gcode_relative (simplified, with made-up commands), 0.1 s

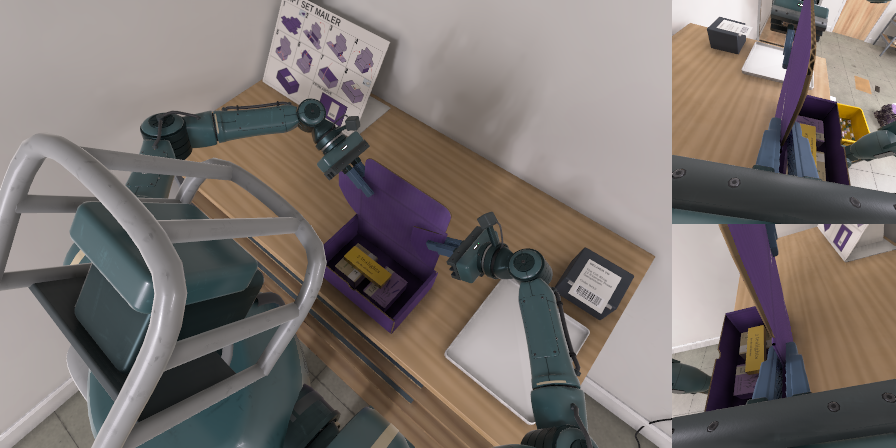R 519 -55 1025, -2 86 -51, 100 1 -1, 6. L 519 126 1061, -1 -87 -50, -100 0 1, 9. Base. Camera 46 -220 1811, 39 38 -84, 68 -74 -2

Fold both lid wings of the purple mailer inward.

T1 G91 G1 X0.0 Y0.0 Z0.0 A0.0 B0.0 C0.0 S0.0
T2 G91 G1 X0.0 Y0.0 Z0.0 A0.0 B0.0 C0.0 S15.6
